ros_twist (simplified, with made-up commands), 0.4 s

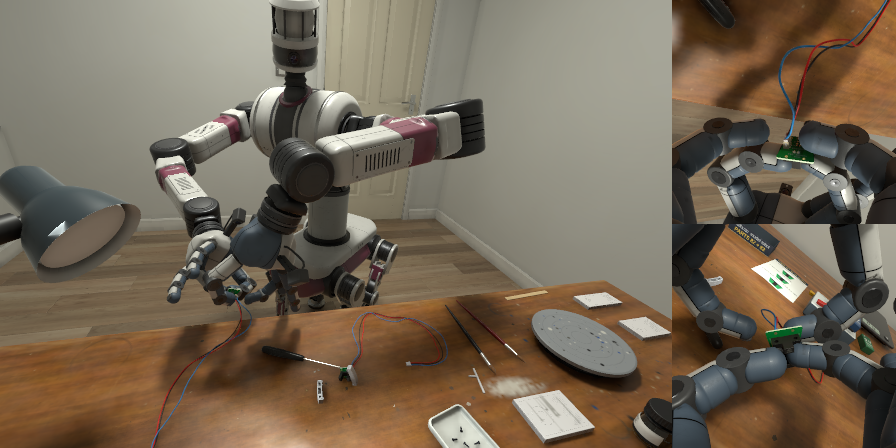R 764 285 86, 48 86 -16, 74 -29 61, 0, tips 0 -8 125, 23 77 145, 0 9 133, -23 77 145. L 762 301 78, 30 -29 -91, 88 -29 38, 18, tips 0 19 129, 23 -97 134, 0 -17 130, -23 -97 133. Camera 1025 623 403, -78 -46 -42, -53 85 6

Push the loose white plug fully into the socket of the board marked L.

right_twist: {linear: {x: 0.000, y: 0.000, z: 0.000}, angular: {x: 0.00, y: 0.00, z: 0.00}}
right_gripper: {position: 0.000}
right_thumb: {thumb_x: 0.000, thumb_y: 0.000, thumb_z: 0.000}
right_index: {index_x: 0.000, index_y: 0.000, index_z: 0.000}
right_middle: {middle_x: 0.000, middle_y: 0.000, middle_z: 0.000}
right_ring: {ring_x: 0.000, ring_y: 0.000, ring_z: 0.000}
left_twist: {linear: {x: 0.000, y: 0.000, z: 0.000}, angular: {x: 0.00, y: 0.00, z: 0.00}}
left_gripper: {position: 0.024}
left_thumb: {thumb_x: 0.000, thumb_y: -0.005, thumb_z: -0.001}
left_index: {index_x: 0.000, index_y: -0.007, index_z: -0.004}
left_middle: {middle_x: 0.000, middle_y: 0.005, middle_z: -0.002}
left_ring: {ring_x: 0.000, ring_y: -0.005, ring_z: -0.005}
